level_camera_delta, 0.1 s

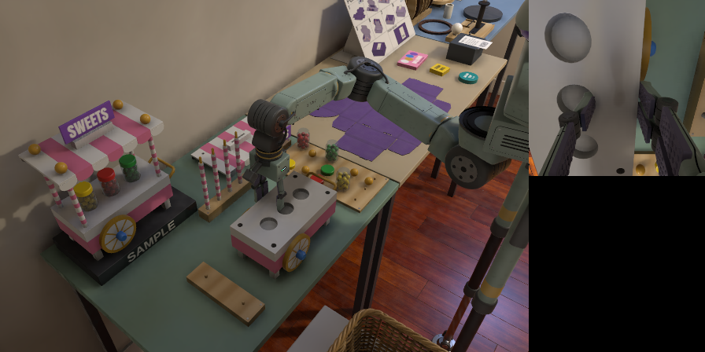R -9 813 840, 0 100 0, -77 0 63, 48. Base. Camera 936, -2 66 75, 100 3 0

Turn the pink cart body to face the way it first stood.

R500500500500499500490 B500500500
